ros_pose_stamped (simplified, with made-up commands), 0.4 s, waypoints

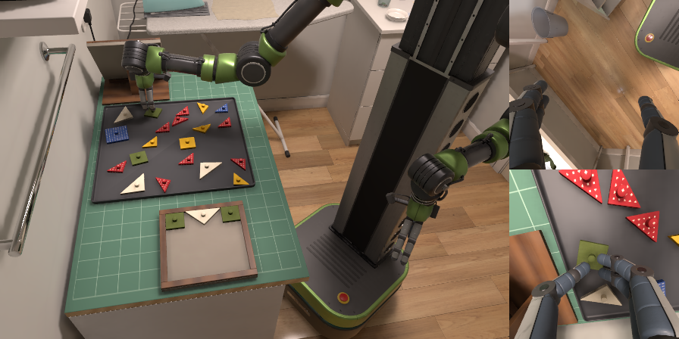R 457 -655 47, 0 0 -100, 57 82 0, 10, tips 0 -14 145, 12 13 147, -12 13 146. L 213 239 21, 36 24 -90, -89 -20 -41, 126, tips 0 75 145, 12 -74 147, -12 -74 147. Base. Camera 895 369 870, -47 -50 -73, -76 64 5
right_pose: {position: {x: 0.4567, y: -0.6553, z: 0.0471}, orientation: {x: -0.298, y: -0.955, z: -0.002, w: 0.002}}
right_gripper: {position: 0.0102}
right_thumb: {thumb_x: 0.0000, thumb_y: -0.0144, thumb_z: 0.1453}
right_index: {index_x: 0.0115, index_y: 0.0129, index_z: 0.1466}
right_middle: {middle_x: -0.0115, middle_y: 0.0128, middle_z: 0.1464}
left_pose: {position: {x: 0.2128, y: 0.2385, z: 0.0210}, orientation: {x: -0.772, y: 0.595, z: -0.073, w: 0.213}}
left_gripper: {position: 0.1261}
left_thumb: {thumb_x: 0.0000, thumb_y: 0.0752, thumb_z: 0.1454}
left_index: {index_x: 0.0115, index_y: -0.0741, index_z: 0.1465}
left_middle: {middle_x: -0.0115, middle_y: -0.0741, middle_z: 0.1465}
base: {forward: 0.0000, left: 0.0000, turn_left: 0.000}

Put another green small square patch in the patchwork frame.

right_pose: {position: {x: 0.4559, y: -0.6591, z: 0.0420}, orientation: {x: -0.303, y: -0.953, z: -0.001, w: 0.001}}
right_gripper: {position: 0.0100}
right_thumb: {thumb_x: 0.0000, thumb_y: -0.0141, thumb_z: 0.1454}
right_index: {index_x: 0.0115, index_y: 0.0130, index_z: 0.1466}
right_middle: {middle_x: -0.0115, middle_y: 0.0125, middle_z: 0.1464}
left_pose: {position: {x: 0.2127, y: 0.2388, z: 0.0210}, orientation: {x: -0.772, y: 0.595, z: -0.072, w: 0.212}}
base: {forward: 0.0002, left: 0.0000, turn_left: 0.000}
